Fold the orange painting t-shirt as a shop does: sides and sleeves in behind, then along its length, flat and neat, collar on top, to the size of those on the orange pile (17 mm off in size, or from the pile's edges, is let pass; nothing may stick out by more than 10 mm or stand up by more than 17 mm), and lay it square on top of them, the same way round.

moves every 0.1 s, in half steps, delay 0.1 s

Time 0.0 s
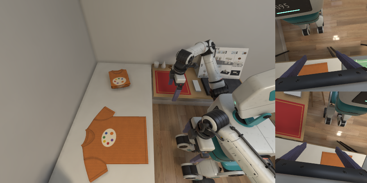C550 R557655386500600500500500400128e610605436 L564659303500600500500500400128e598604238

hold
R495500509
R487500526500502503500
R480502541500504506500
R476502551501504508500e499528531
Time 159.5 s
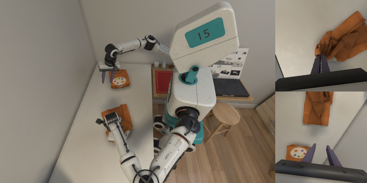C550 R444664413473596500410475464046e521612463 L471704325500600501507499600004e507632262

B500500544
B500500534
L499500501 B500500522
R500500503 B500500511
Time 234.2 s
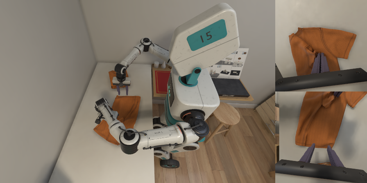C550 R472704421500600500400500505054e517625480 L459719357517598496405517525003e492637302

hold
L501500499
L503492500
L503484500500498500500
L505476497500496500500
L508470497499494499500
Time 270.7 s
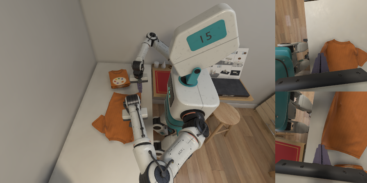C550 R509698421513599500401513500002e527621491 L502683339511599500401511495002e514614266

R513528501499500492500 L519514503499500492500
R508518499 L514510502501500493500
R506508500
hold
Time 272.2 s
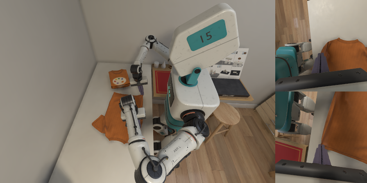C550 R512705422523597497403523502002e527625492 L503686340522597497403522498002e510617269

R493502505495504490500 L465498512498508493500
R493502505497504489500 L461500514498508493500
R493504505498506487500 L458500514498508493500
R493504505498506487500 L454504515499506492500e479502535
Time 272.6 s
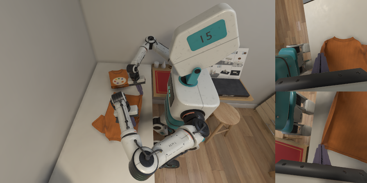C550 R511705423530595493405531504002e527627492 L495686343528596494404528503002e504617277

R492506506498504487500 L451508516501506493500
R489508506498504485500 L450514517500508494500
R489508506499506483500 L450520517500508494500
R489508506500506484500 L449524516502506494500
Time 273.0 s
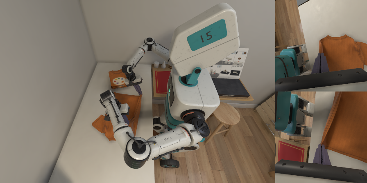C550 R509706424541591490409542507002e525630491 L484688347533594492406534508002e499619286

R490510505501504487500 L450526514501506496500
R490512505501504487500 L453530514501506496500
R490512505501506487500 L454534515501506496500
R489512503501506487500 L457536512501504499500e487516545
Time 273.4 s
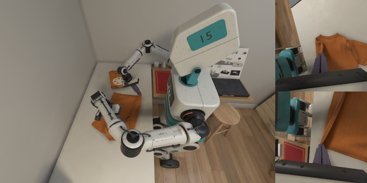C550 R506709425550586489415551511002e522633488 L473694350538592492409539513002e494625296

R489510503499504489500 L461536511501504501500e491516537
R492510503499502489500 L467538510501504501500
R492510503501504490500 L471540509501504501500
R493510502501504490500 L474538509501504501500
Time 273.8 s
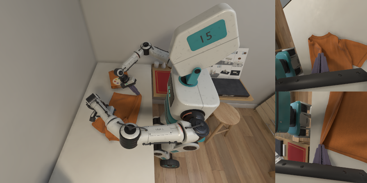C550 R504711426558581487420559513002e519636485 L465703352539592491410540516002e492630305

R493510502501502490500 L478536507501504501500
R495510503499502492500 L482534505
R496510502499502492500 L486530504501502501500
R497508500501502493500 L490524505
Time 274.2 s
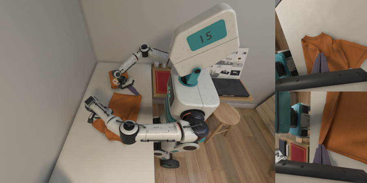C550 R503714427564576486426565515002e516640481 L460711354538592492410539519002e491637312

R497506500501502496500 L493522505500502500500
R500504500500500497500 L496512502
R500502500
hold
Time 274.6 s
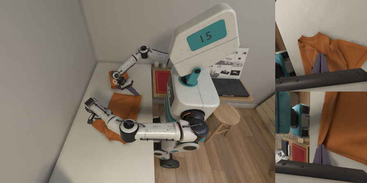C550 R502715427566574486427567515002e515641479 L459714354538592491410539520002e491639314

L500500500
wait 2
R497500500 L497502500501500501500
R496502502501500501500 L496504502
R493504502500500503500 L493506502502500504500
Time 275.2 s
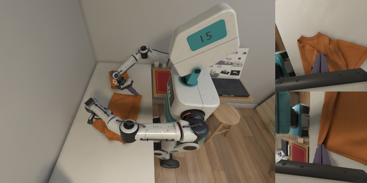C550 R502715427565574486427567516002e515641479 L458714354537592492410538520002e491639314

R490506502502500504500e499490499 L492506503500500506500
R490506502502502504500 L492504503500500506500e500494497
R492504501500500503500 L492506503503502505500e501492496
R492504501500500503500 L492504501502500504500
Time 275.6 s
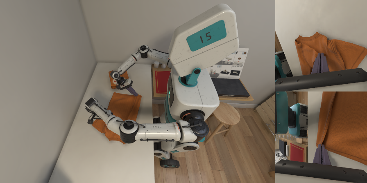C550 R500716427563576486425565517002e515639479 L456716355534594492408535520002e491639313

R494504500500500503512 L496506499500500503513
R500498500500500503500 L501500501500500503500
R507492498501500501522 L508496499499500501523
R508492497500500500500 L511496497500500500500
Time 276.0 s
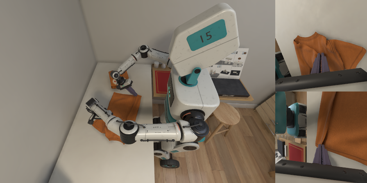C550 R500716427562578486424563517002e515639479 L456716355532595493408532520014e491638312

R507494498 L510496495
R506496500
hold
hold
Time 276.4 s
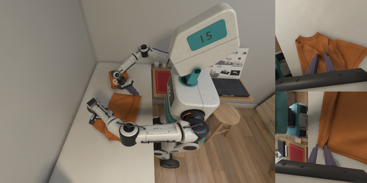C550 R501715427562578486424563516024e515638480 L458715355532595493408532520025e491637310

L501502501
hold
R500500500
R497498500 L497498500
R489494503 L492490501
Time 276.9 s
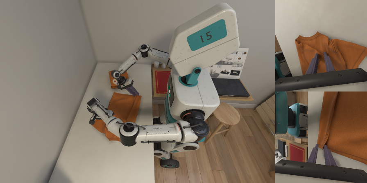C550 R501715427562578486424563516024e515638480 L458716355532595493408533520025e491637310

R478488504 L483484504
R468484506 L476480506
R464484508501500501500 L472478507
R459484509502500507500 L466478508500500506500
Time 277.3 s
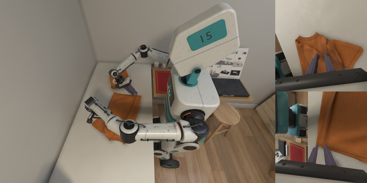C550 R495712428562578486424563517024e513637477 L454712356532594493408533520025e491637316

R454482510503500511500 L459478509502498510500
R450482509504500517500 L454478510502496515500
R448482510506500524503 L451480510502494518503
R447484512506500529500 L451482510504494522500
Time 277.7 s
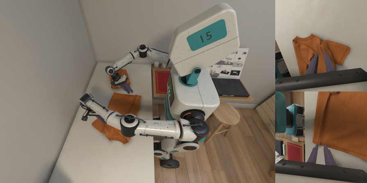C550 R486708430555582488420557518024e512635475 L446708357526597495405526519025e491635320

R444488512507500531505 L451486510504494525505e502478483
R444494512507500531500 L454492507504494525500e500476482
R444498512506500529500 L458496508504494522500e502484483
R446500513506500527500 L464500508504494520500
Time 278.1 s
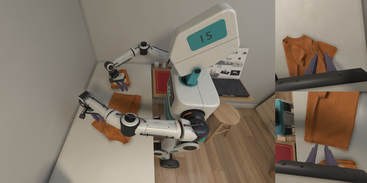C550 R472706432533594493408533520029e514629476 L434704359506600498401506515030e491631317

R447500512506500524503 L465500506504494520503
R451502510506500524500 L469500505505494518500
R454502510504500522500 L475500504504494517500
R459502509504500520500 L479500505505494515500
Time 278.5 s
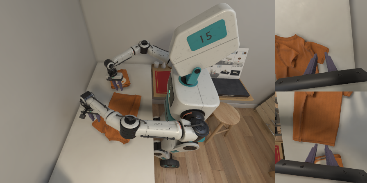C550 R462706435517599496404517521032e514628477 L427704361494600501401494510033e491630314

R464504508504500517500 L482500502505496512500
R471504506504500514500 L486500501503496511500
R476504506502500513503 L489500503503498508500
R486502504501500508500 L493500502502498504500
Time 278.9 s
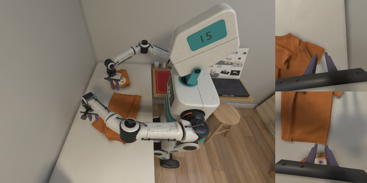C550 R454706436504600499402504521032e514627477 L423705361483599504402483506033e491629310

L500500500
hold
hold
hold
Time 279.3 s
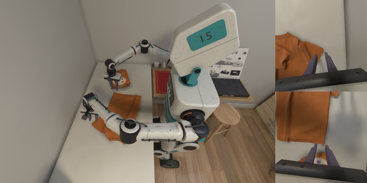C550 R452707437500600499402500521035e515627477 L423704362481598504402481505033e491629310

hold
R500500497 L500500497 B500500499
R498500496 L500500494 B500500497
R497500495500498500500 L499500492 B500500494
R497500492 L501500490500498500500 B500500490
R495500488500498500500 L501500487 B500500487
R492500485500496500500 L502500480500496500500 B500500485
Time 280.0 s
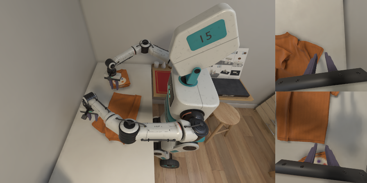C550 R453707438500600499403500523035e517627478 L423704363482598505402481507033e490629310

R489500479500494500500 L501500474500494500500 B500500482
R489500474500494500500 L501500469500494500500 B500500480
R486500471500494500500 L502500464500494500500 B500500479
R484500467501494501500 L503500457500494500500e504490466 B500500479
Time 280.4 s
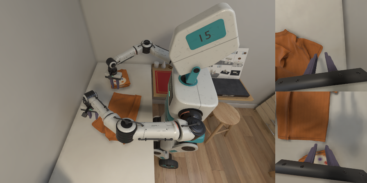C550 R454707441500600499403501524035e519628478 L422705366481598505402481508033e487628310

R482500463501492501500 L503500454500492500500e506488463 B500500479
R482500463500492500500 L503500454500492500500e505492464 B500500479
R481500464500492500500 L502500456499492499500 B500500480
R481500464500492500500 L502500456499492499500 B500500481
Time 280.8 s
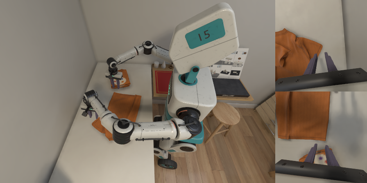C550 R455707442500600500403500525035e521628475 L422704367481598505402481509033e484626308

R482500466500492500500 L502500456500492500500 B500500483
R485500468500494500500 L502500459500494500500 B500500485
R486500471500494500500 L503500463500494500500 B500500488
R486500474499494501500 L504500469500494500500 B500500491
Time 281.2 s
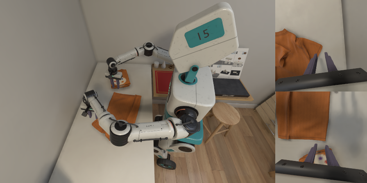C550 R455707441501600500403501525035e522629471 L422704367481598505402481509033e482626306

R490500478499496501500 L501500474500496500500 B500500495
R491500484500496500500 L500500479500496500500
R494500486 L499500483
R495500490501498501500 L501500487499498499500
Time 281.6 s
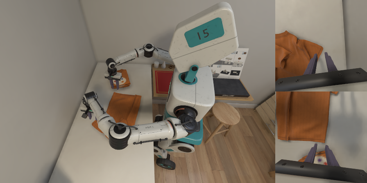C550 R453707438501600500403501522035e521630467 L422704363481598504402481507033e482626302

hold
R499500499500500500500
R500500500
hold
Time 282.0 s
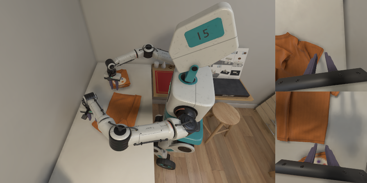C550 R452707437500600500402500522035e521630466 L423704362481598504402481506033e482626302

L500500500
hold
hold
R499500499500500500497 L497502500500502497500
R499502499 L496504502498504493500
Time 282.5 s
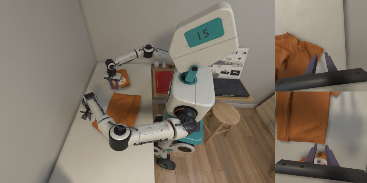C550 R453707437500600500402500522035e521630467 L423704362482598504402481506033e482626302

R497506497 L493506502497506492500
R494506498500500497500 L492508501497508489500
R494508495 L487512499496510486500
R493514493 L486516501495512485500
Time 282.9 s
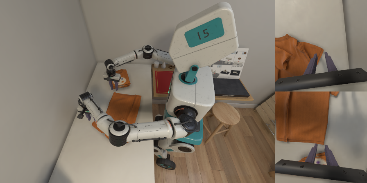C550 R452708437501600500402501522032e520631465 L421706362490599502401490512033e481628307

R493518496499500499500 L490522502495512485500
R496520496 L490524502498510487500
R496522496 L492526501498506490500
R497524497 L496528499497504495500
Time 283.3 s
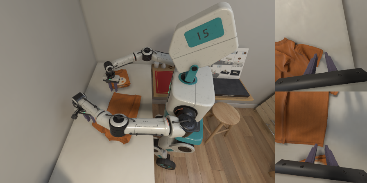C550 R450712435502600499402503522032e519634462 L418711362501600500402501520033e479633318

R499524499 L499528501
R499524499 L499528501
R500524500 L499526499
R500524500 L499524499
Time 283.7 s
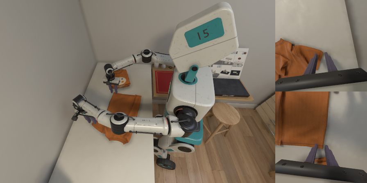C550 R450717435502600499402502522032e518637461 L418717362503600499402503521033e479638323

R500518500 L500518500
R500512500500500500495 L501512501500500500495
R503506500 L503506500
R504502498500500500490 L503502500500500500490
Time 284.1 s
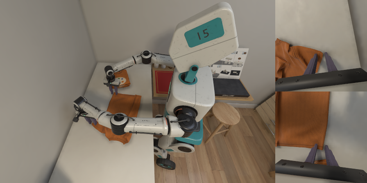C550 R450721435502600499402502522032e518639460 L418721362503600499402503521032e479640323

R506502500 L504500498
R506502500500500500495 L504500498500500500495
R506502500 L504500498
R506502500500500500495 L505500497500500500495
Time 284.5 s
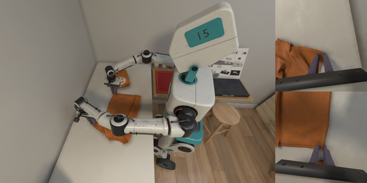C550 R451721435502600499402502522017e519639461 L419721362503600499402503522018e479640322

R506502500 L507502498
R506502500500500500497 L506502500500500500496
R507502498 L506500500
R506502500501500499495 L504502498500500500495
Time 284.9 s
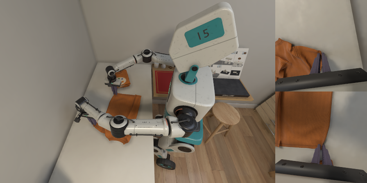C550 R453720435502600499402502522008e519638463 L421721362502600499402503521007e479639319

R506502500 L504502498
L504502498
R503502500
L501500501
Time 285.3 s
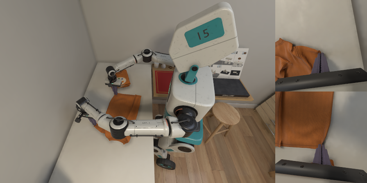C550 R453720434502600500402502522003e519638464 L421721362502600499402502522002e479639318

R503498500500500503500 L501494501501500501500
R503494500500500506500e502496513 L500488500502500504500e500482484
R500492500502500507500e508488515 L499480499502498507500
R501490499502500507500 L500476500503500508500
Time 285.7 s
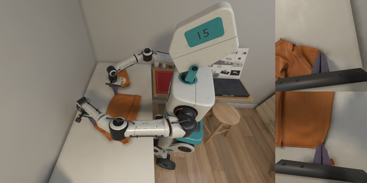C550 R454720434500600500402500522003e520637466 L421719362500600500402500521002e479637316

R503486500502500507500 L500474500503500508500
R503484500501500508500 L500470500502500507500
R504488501501500508500 L503472500502500507500e503474481
R503488503502500507500 L503476500502500507500
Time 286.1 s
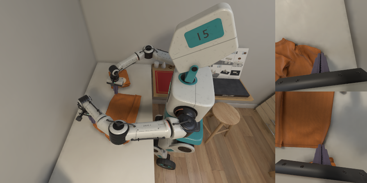C550 R454717434493600501403493522003e522634469 L422713362494600502403493521002e480633310

R503490500502500504500 L503480500
R503494500500500503500 L501486499500500503500
L500490500
R500498500
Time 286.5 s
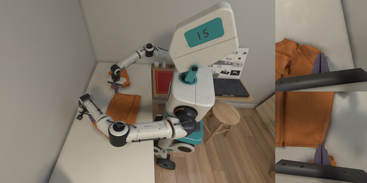C550 R455715435490599502403490521003e524631472 L422709362490599502403490521002e481629307

hold
hold
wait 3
R500498500500500503500 L503490500500500503500
R503494500502500507500 L507476501502500504500
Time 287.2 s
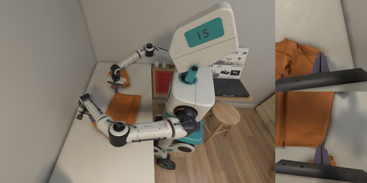C550 R455715434490599502403490521003e524631472 L422708362490599502403490521002e481629307

R506490500502500507500 L510466501500500506500
R506490500502500507500 L513462501502500507500
R505490497502500510500 L517458502502500507500
R507488498503500511500 L521452500502500507500
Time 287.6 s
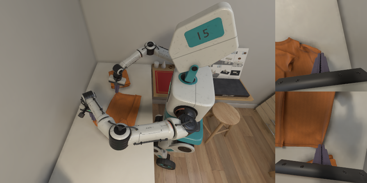C550 R456713434484599503404484521003e525629475 L425701362485599503404484521002e482625302

R508488499502500510500 L527450500502500510500
R510490498502500510500 L531452498502500510500e518468468
R511488499503500511500 L537454498502500507500e519468469
R513488498502500513500 L540456498502500507500
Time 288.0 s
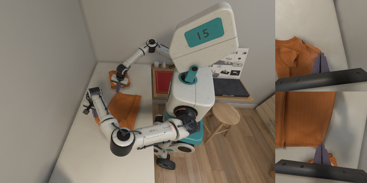C550 R458710434476597506405475521003e528626478 L431690362477597505405477521002e485619295

R514492496502500513500 L541464496502500510500
R514492496502500510500 L541470496502500510500
R511494497502500510500 L539476495502500507500
R511494497502500510500 L537480495502500504500
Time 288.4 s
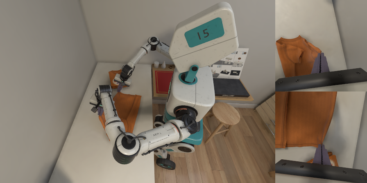C550 R461708433466594507408465520003e532623482 L441681361469595507407469521002e491614287

R513496498502500507500 L532486494502500504500
R510496498502500504500 L525490496
L513496498500500503500
hold
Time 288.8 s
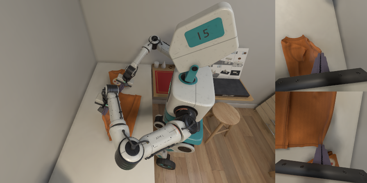C550 R463707433462592508410461520003e533622483 L447679360467594508408466520002e493614284

L500500500
R501500499
hold
R500500500
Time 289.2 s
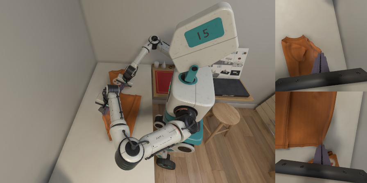C550 R463707432462592508410462520003e533622483 L447679360466594508408466520002e493614284

hold
R501500501500500503500 L500506500
R503502500500500506500 L503514500
R503502500500500506500 L504520498
R506504500502500504500 L504522498e500500500
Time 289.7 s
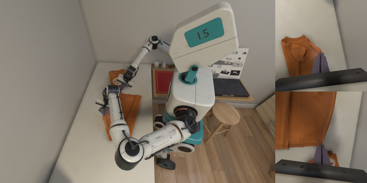C550 R463707433460591508411460520003e533622484 L447680360467594507408466520002e492614283

R507504498502500504500 L508522499
R508504499502500507500 L513520498500500500500
R510504501502500507500 L521522495
R511504499502500507500 L528518493500500497500
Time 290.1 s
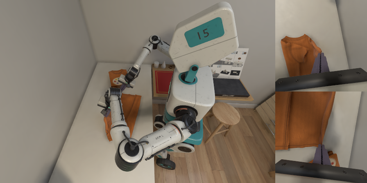C550 R465708432456589510413455519003e534622485 L449686359467594507408466520002e493615282

R513504498502500507500 L534516492
R513506498501500508500 L536518492500500497500
R511506499501500508500 L536522492500500497500
R511506497503500508500 L535524491498500496500
